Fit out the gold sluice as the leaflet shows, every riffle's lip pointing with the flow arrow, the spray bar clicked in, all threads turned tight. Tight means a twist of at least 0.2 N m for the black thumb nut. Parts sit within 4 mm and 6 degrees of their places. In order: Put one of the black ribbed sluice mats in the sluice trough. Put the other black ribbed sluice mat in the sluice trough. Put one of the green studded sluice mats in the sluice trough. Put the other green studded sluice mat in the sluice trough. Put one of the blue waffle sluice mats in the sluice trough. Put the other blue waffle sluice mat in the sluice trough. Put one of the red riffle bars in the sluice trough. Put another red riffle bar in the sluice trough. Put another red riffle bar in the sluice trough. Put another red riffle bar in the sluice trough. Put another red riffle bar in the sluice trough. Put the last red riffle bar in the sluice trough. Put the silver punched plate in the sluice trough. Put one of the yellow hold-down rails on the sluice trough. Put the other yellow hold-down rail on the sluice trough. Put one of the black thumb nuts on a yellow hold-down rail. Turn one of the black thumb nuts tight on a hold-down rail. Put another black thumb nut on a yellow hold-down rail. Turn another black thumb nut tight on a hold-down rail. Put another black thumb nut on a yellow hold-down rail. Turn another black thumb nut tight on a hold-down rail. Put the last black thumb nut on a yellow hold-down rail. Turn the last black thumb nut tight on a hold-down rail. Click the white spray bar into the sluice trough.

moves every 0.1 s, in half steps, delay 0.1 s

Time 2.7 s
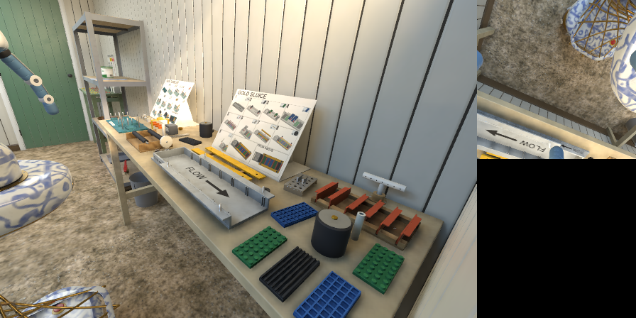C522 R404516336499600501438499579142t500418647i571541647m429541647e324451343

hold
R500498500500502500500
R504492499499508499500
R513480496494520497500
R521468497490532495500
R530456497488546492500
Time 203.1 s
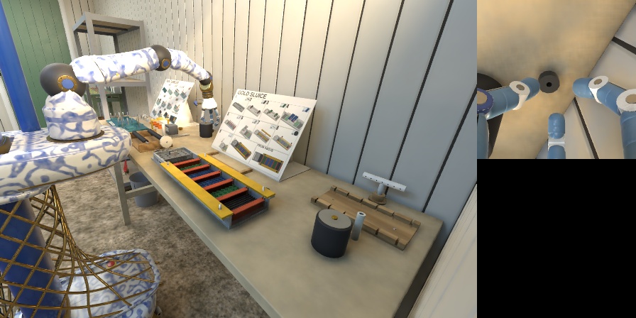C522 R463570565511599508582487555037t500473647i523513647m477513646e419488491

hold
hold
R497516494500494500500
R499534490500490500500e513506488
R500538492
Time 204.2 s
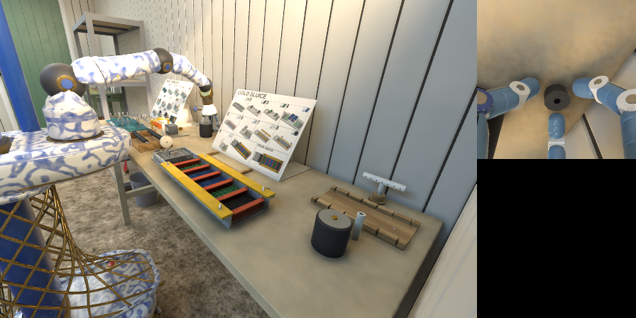C522 R463578564511599508580486559037t500473647i523513647m477513646e421491490

R500500500t500513500i489494500m510494500
Rt500506500i493496500m510494500
Rt500501500i499499500m502499500
Rt500506497i493495496m506496496
Rt500512494i486492492m512493492
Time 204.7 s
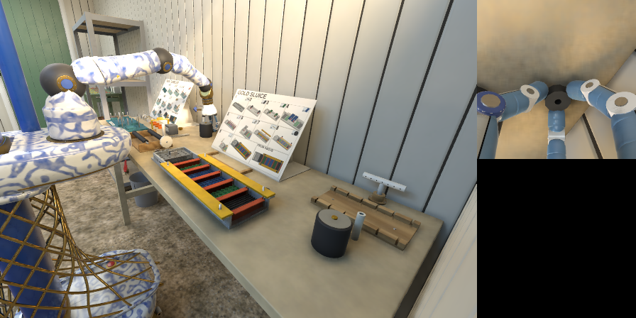C522 R463578564511599508580486559022t500482648i517510648m483510648e421491490

Rt500513494i484491491m514492492
hold
hold
R500470500
R499438499500498500500t500512494
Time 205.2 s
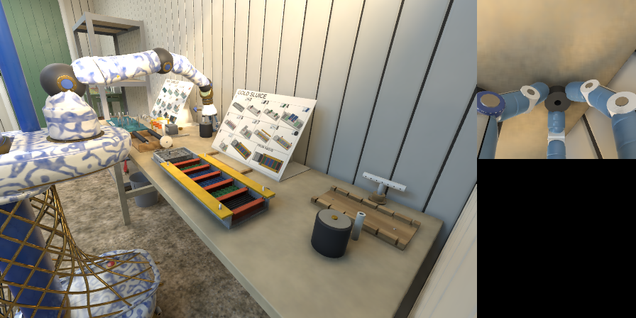C522 R463578564511599508580486559020t500483647i516509647m484509646e422491490

R499408490500494500500i485491491m514492492
R498394477500490500500
R495402447500480500500t500513494i484490491m516491492
R489422415499470501500e512400410
R487448392499464501500
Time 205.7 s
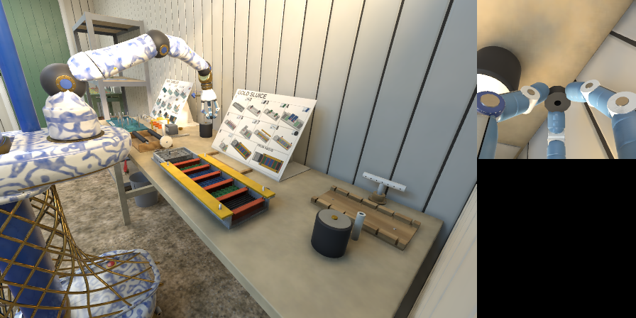C522 R463556558511599510574485566019t500483647i516509646m484509646e421474482

R486468382499462501500
R485482378500458503500
R485488375498456504500
R485492375497454503500
R485496375499452501500e490464398
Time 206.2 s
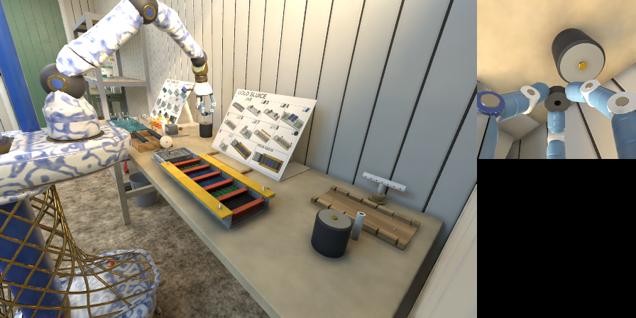C522 R459547527507599513545485588019t500483647i515509646m484509646e421452453

R485498375499452501500e488472396
R485498375497450503500
R485500375497450503500
R486500376500450503500
R485500375500450503500
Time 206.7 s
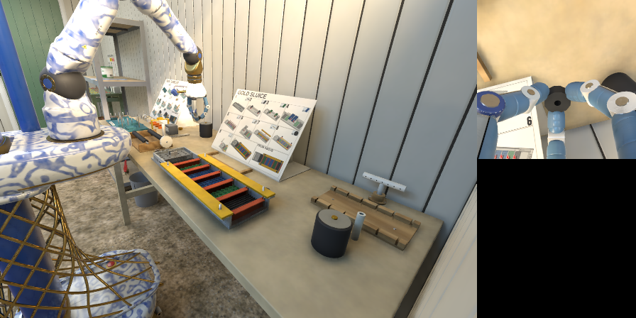C522 R454546494501599514502486599019t500483647i515509646m484509646e416443426

R485500375499450501500
R485502375499452501500e467504411
R485504375499452501500e465510412
R485506375499454501500e462512418
R483510376499456501500e460516422
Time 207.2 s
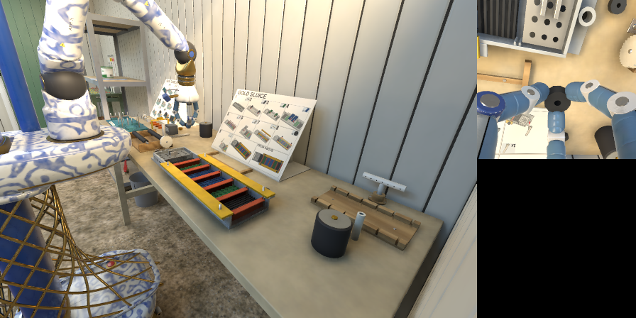C522 R450547460494599513458485590019t500483647i515509646m484509646e406442402

R483514376499458501500e460520425
R482520378497460500500e460524431
R483526385497464500500
R484530395499470501500
R489524420499478501500
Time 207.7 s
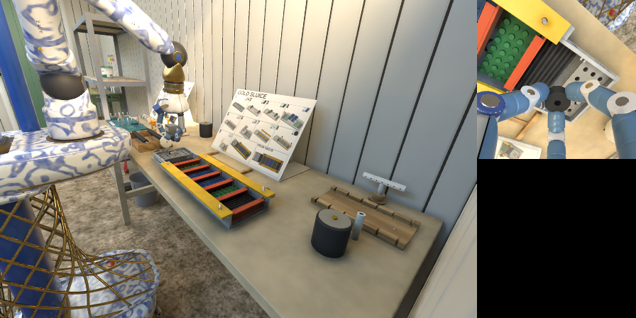C522 R445551428489599510428485568019t500483647i516509646m484509646e395448382

R493518449497486500500
R498510477
hold
R500500500
hold
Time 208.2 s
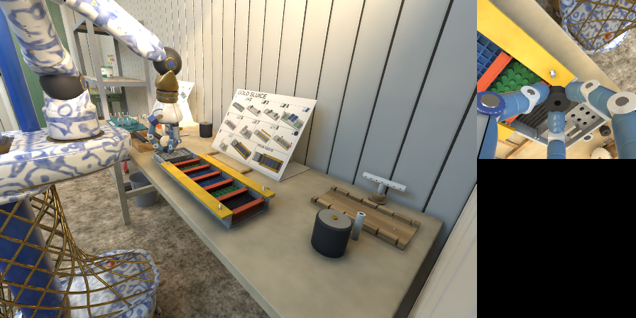C522 R443555416488599508421485559019t500483647i515509646m484509646e392451376

R500504500499500499500
R499522499491500487500
R496538498484500477500
R493532501488500481500
R497518503
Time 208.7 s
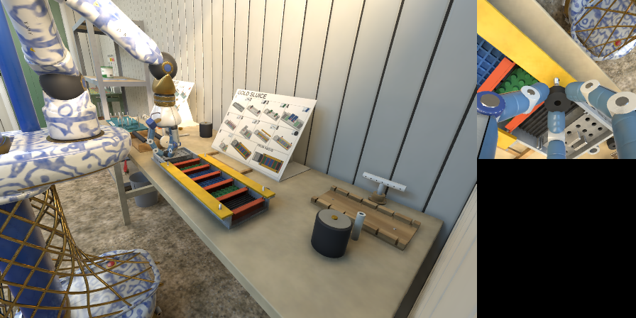C522 R443560415496600502420496560019t500483647i516509646m484509646e392448380

R500512503i485489491m517492491
R500510503
R500508503
R500508500
hold
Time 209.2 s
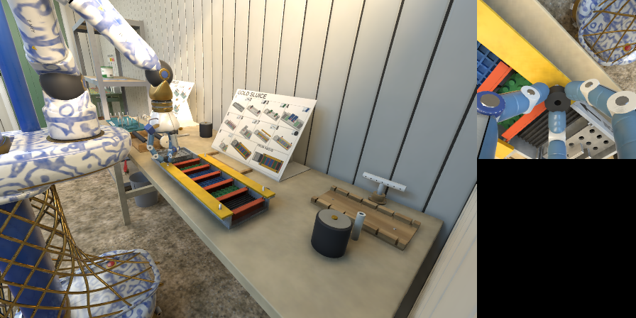C522 R443564416500600500420500560019t500483647i516509646m485510646e394447381

Ri484491491m515490491
hold
hold
R500508500
R500514500
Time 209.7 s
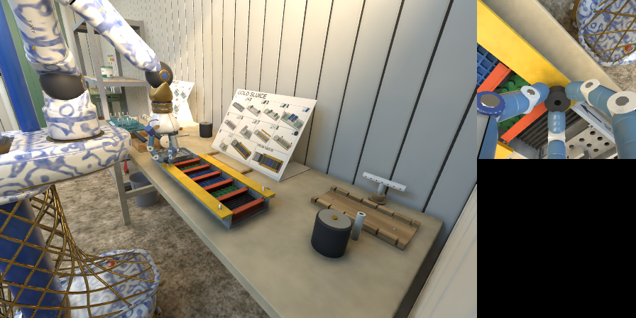C522 R443564416500600500420500560019t500483647i516509646m484509646e394448381

hold
hold
R499502499500546500500
R499502499500594500500e504478534
R500502500500614500500
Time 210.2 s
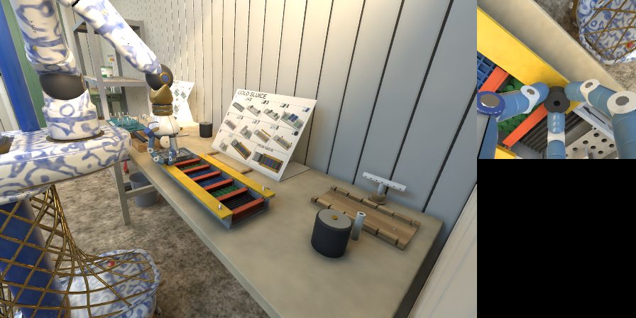C522 R443566416500600500428500570019t500483647i516509646m484509646e395447383

R501502499500614500500
R501502499500616500500
R501502499500614500500
R501502499501614501500t500514493m514491493e507484537
R501502499503614500500
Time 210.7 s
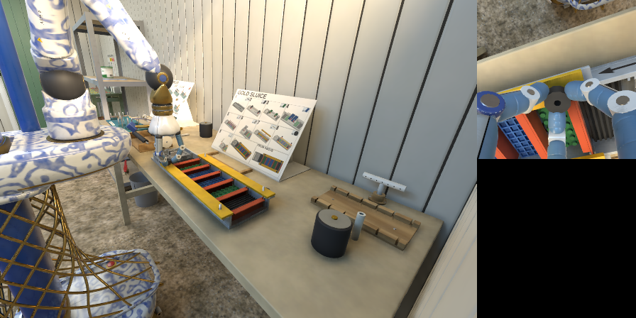C522 R443566416500600500526500596019t500483647i517508646m485510645e397440395

R501502499500616500500
R501502499500616500500i482492492m513490493e509488536
R501502499500614500500
R501502499500614500500
R501502499500616500500
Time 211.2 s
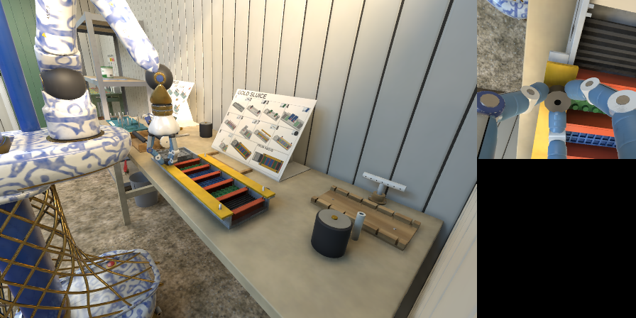C522 R443566416500600500597500524019t500483647i517508646m486509645e398437405

R503502497500616500500e506496527
R503502497500614500500
R503502497500614500500i482494492m512491494
R503502497500614500500
R503502497500616500500
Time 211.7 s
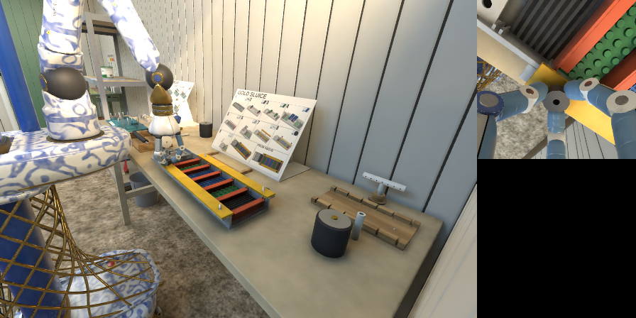C522 R443566416500600500567500426019t500482647i516508646m485508645e400435413

R502502496499614499500e505498520
R502502496499614499500
R500502497501616499500i486493492m515493492
R500502497501616499500
R500502497500616500500
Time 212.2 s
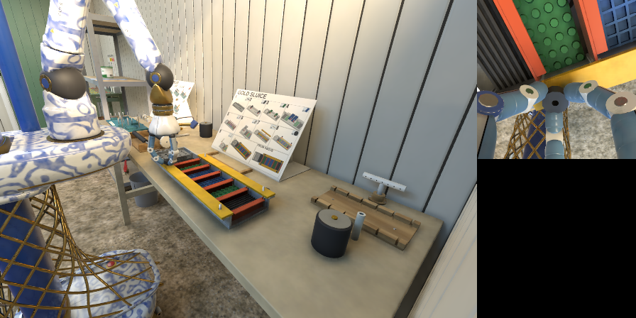C522 R443566416500600500467500405019t500482647i514508646m483507646e401434420

R502502496500614500500
R502502496499614499500
R500502497499608499500t500516492i488492494m516493492e505502520
R501502499500568500500
R502502496500524500500
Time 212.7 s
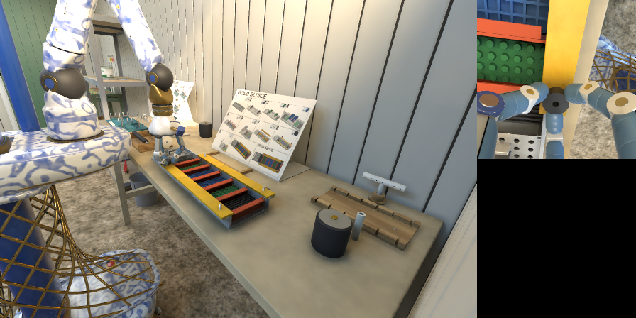C522 R443566416500600500402500481019t500483647i514509646m482508646e402434426

hold
R500502497
Rt500511495i490493495m513494494
Rt500504499i497497499m505498499
Rt500499500i501500500m499500500
Rt500499500i501501500m499501500
Rt500499500i502501500m499501500
Rt500498500i502501500m499501500
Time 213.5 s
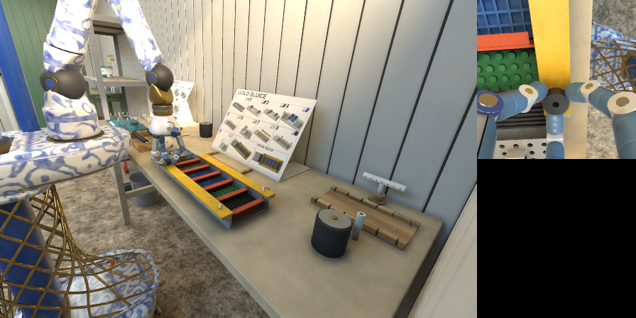C522 R443566416500600500400500491023t500481647i515510646m480509646e402434427

Rt500495500i504502500m497502500
Ri504502500m497503499
Rm498503500
Ri502501500m501501500
R500498500500494500500
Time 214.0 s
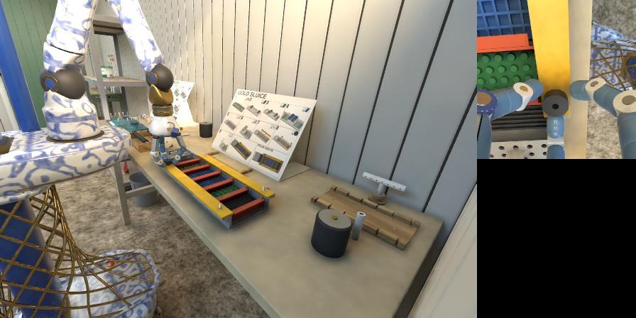C522 R443567416500600500400500492032t500476647i520512646m477512646e402435427

R500498500500456500500i501500500
R500500500500414500500
R500500500500394500500
R500500500499392501500
R500500500499392501500
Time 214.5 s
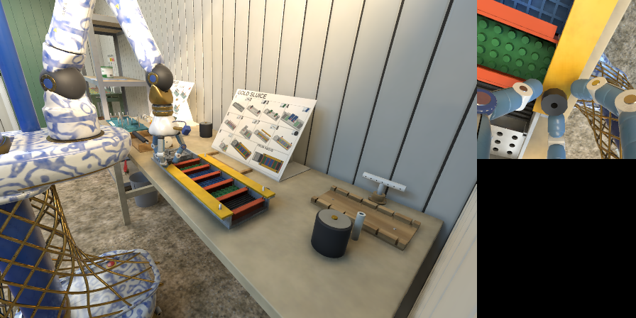C522 R443566416500600500419500442032t500476647i521512646m479512646e402434424

R501500501500392500500e495502472
R500500500500392500500
R500500500500394500500
R500500500501394501500
R500500500500392500500
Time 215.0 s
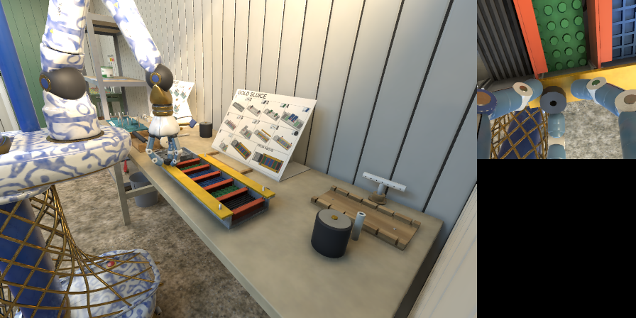C522 R443566416500600500507500400032t500476647i521512646m479512646e401435418

R500500500500392500500
R499500501499392501500e496504469
R500500500499392501500
R501498499500392500500
R501500501500392500500
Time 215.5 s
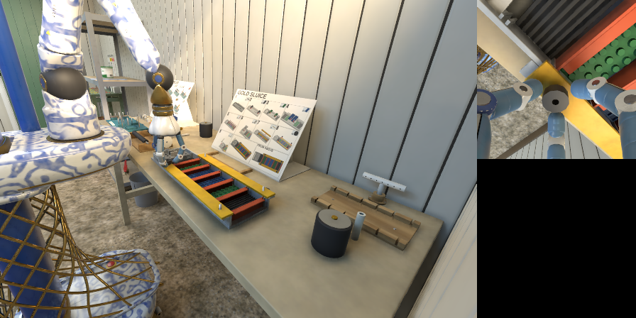C522 R443566416500600499589500454032t500476647i521512646m479512646e400436411

R500500500500394500500
R500500500500394500500e494510464
R500500500500392500500
R500500500500392500500
R499500501499392501500
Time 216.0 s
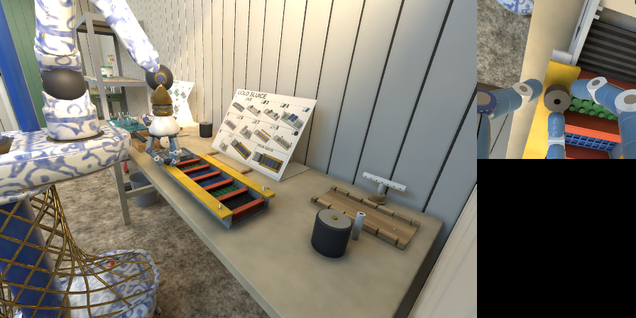C522 R443566416500600500586500552032t500476647i521512646m479512646e398438402

R499500501499392501500e494516459
R500500500500392500500
R501500499500394500500
R500500500499392499500
R499500501499392499500e493524454
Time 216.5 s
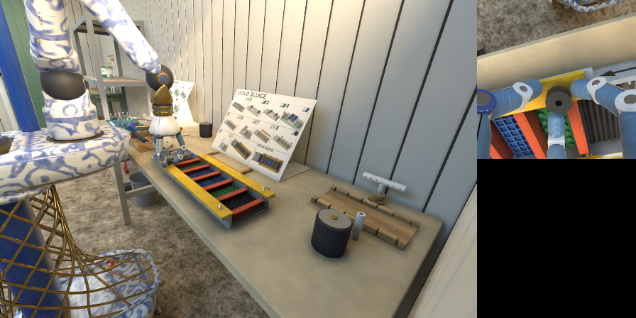C522 R443566416499600500500500600032t500476647i521512646m479512646e397442391

R499500501500392500500
R500500500500392500500
R501500501500400500500t500504499i498499500m502499500
R500500500500438500500t500506499i497498500m504498500
R500500500500478500500t500505500i497498500
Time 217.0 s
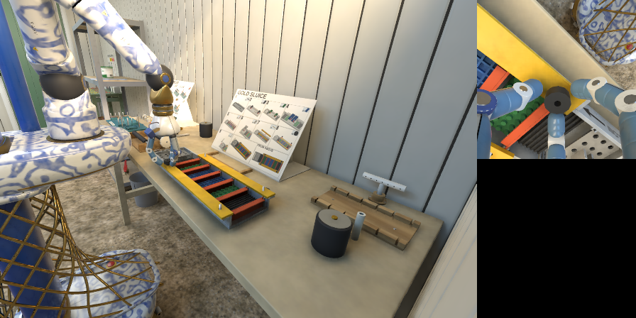C522 R443566416500600500416500554031t500477647i521512646m479512646e395449380

Rt500504500i497498500m504498500
Rt500503500i496498500m504498500
Rt500500499i496498500m504498500
Rt500503498i497498498m503498498
Rt500508497i491495495m509494495
Rt500513495i486492492m515491492
Rt500513494i485491491m516491491
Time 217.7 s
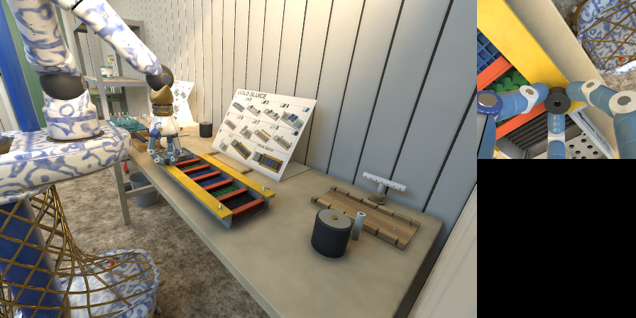C522 R443566416500600500411500546020t500483646i516510646m484509646e395450379

Ri485491492
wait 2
R500498500500544500500e499490514
R500498500500590500500
R500498500500608500500
R500498500500608500500
R500498500500608500500e506476538
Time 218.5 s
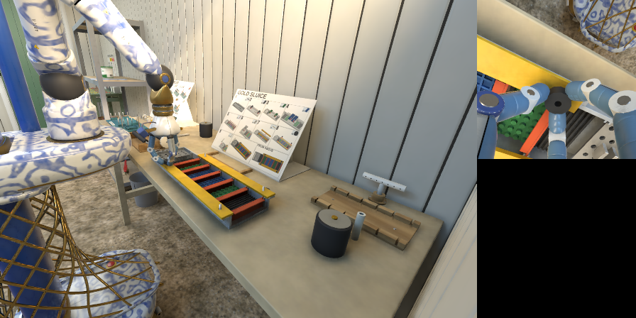C522 R443566416500600500447500585019t500484646i517509646m485510646e396446385

R501498501500608500500
R501498501503608500500i484493492m513490492
R501498501501608499500
R501498501500608500500
R501498501500608500500
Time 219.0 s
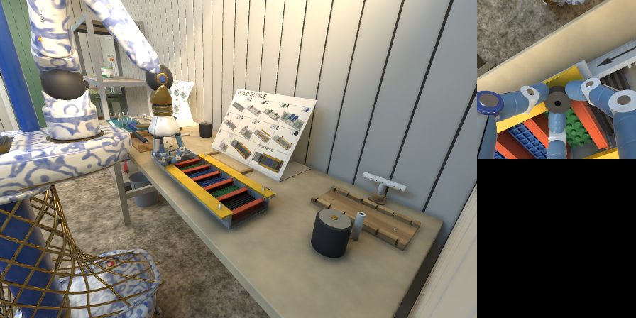C522 R443566416500600500545500589020t500483646i517509646m485510646e398440397

R503498500501608499500e503490530
R503498500501608499500
R503498500501608501500
R504498502500608500500
R503498500500608500500
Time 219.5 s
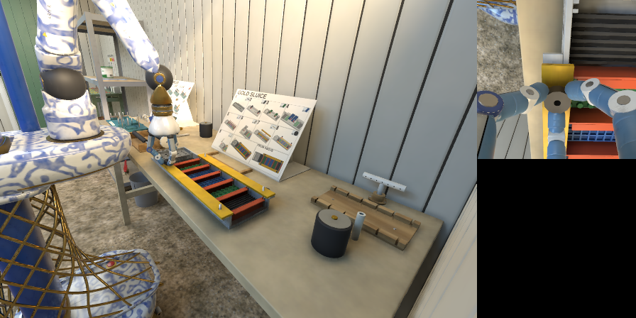C522 R443566416500600500600500508020t500483646i517508646m485509646e399437406

R503498500501606499500
R504498499501608499500e503496521
R504498499500608500500
R504498499500608500500
R503498500499608499500
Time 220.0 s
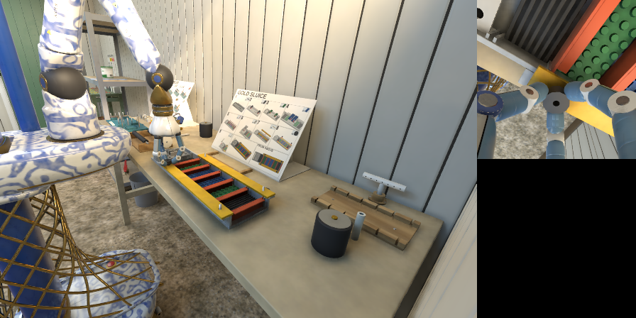C522 R443567416499600500559501419020t500482646i516508646m484508646e401435414

R501498499499606499500e501498521
R501498499500608500500
R501498499500608500500
R501498499500608500500
R501498499500608500500
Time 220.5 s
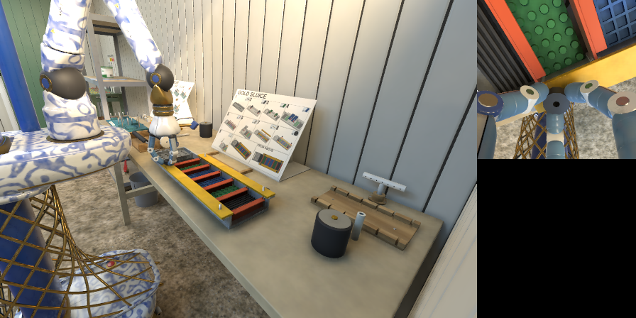C522 R443567416500600500462500408020t500483646i515509646m483508646e401435420

R501498499500608500500
R501498499499608499500
R500498500499600499500e501500518
R500498500500562500500i487491493m516491492
R500498500500522500500
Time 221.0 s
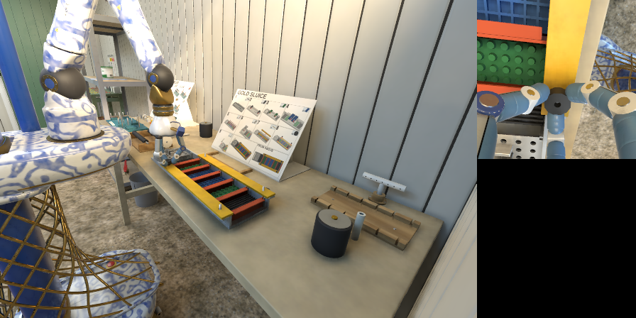C522 R443567416500600500402500482020t500484646i515510646m483509646e402435427

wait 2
Rt500508496i489493494m512493494
Rt500503499i496498498m504497498
Rt500499500i501500500m499500500
Rt500499500i501501500m499501500
Rt500498500i501501500m499501500
Rt500498500i502501500m498501500
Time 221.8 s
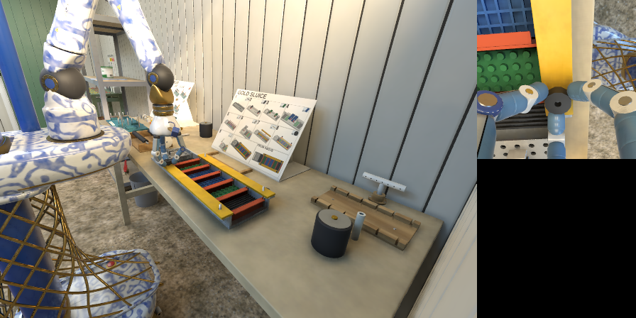C522 R443566416500600500400500492025t500481646i518511647m481511646e402435427

Rt500497500i503501500m497501500
Rt500497500
Rt500497500m499501500
Rt500497500
R500500500500492500500i501500500
R500500500500456500500
R500500500500416500500
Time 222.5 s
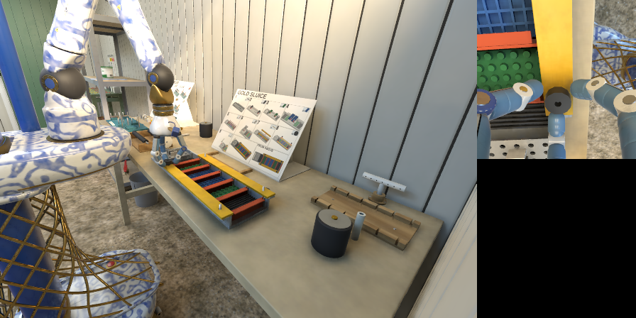C522 R443566416500600500401500489032t500476646i520512647m479512647e402435427

R499500499499396501500
R499500499499394501500
R500500500500394500500
R500500500501394501500
R500498500500394500500e494502470
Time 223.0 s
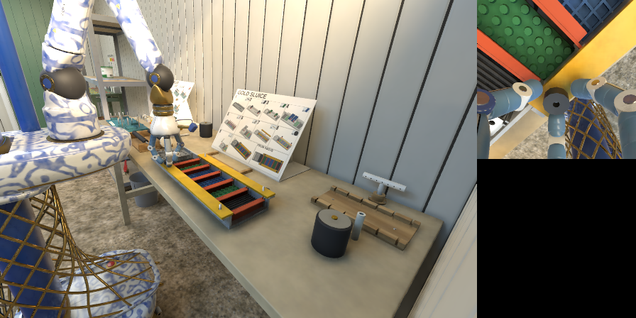C522 R443567416500600500447500415032t500476646i521512647m479512647e402435422

R500498500500394500500
R500500500500394500500
R500500500500394500500
R500500500499394501500
R500500500499394501500
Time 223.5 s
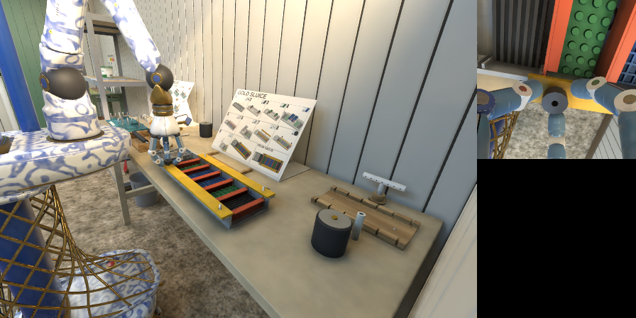C522 R443566416500600500544500410032t500476646i521512647m479512647e400435415

R500500500500394500500e496506466
R500500500500394500500
R500500500500394500500
R500500500500394500500
R501500499500394500500
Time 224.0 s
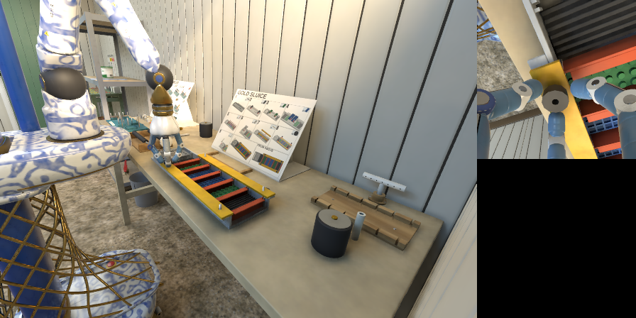C522 R443566416500600500599500489032t500476646i521512647m479512647e399436408

R500500500499394501500e496512463
R500500500499394501500
R500500500500394500500
R500500500500394500500
R500500500500394500500
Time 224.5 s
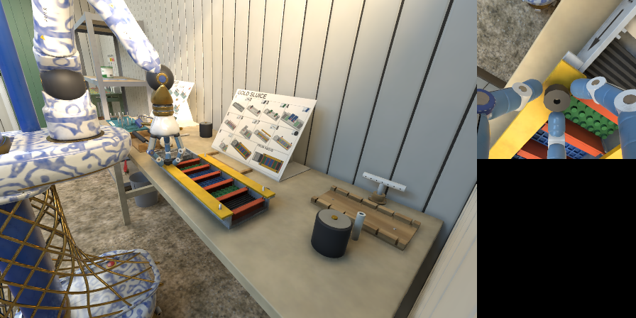C522 R443566416500600500562500578032t500476646i521512647m479512647e398439399

R500500500500394500500e495520456
R499500499500394500500
R500500500499394499500
R499500501499402499500t500502500i498499500m502499500e494524459
R499500501500440500500t500504500i496497500m504497500
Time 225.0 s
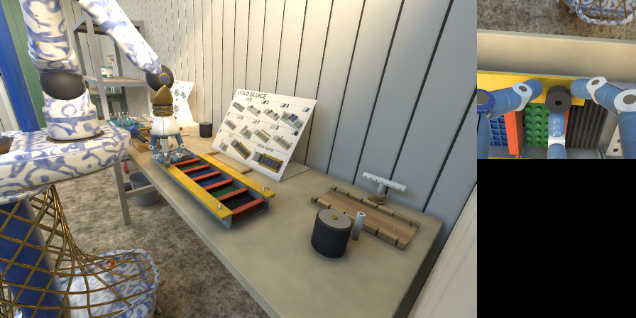C522 R443566416500600500467500595032t500476646i521512647m479512647e396444388

R501500499500480500500t500504500i496497500
Rt500504500i495497500m504497500
R500500500500500500500t500504500i499500500m504498500
Rt500502500i498499499m502499500
Rt500502499i493497497m505497497
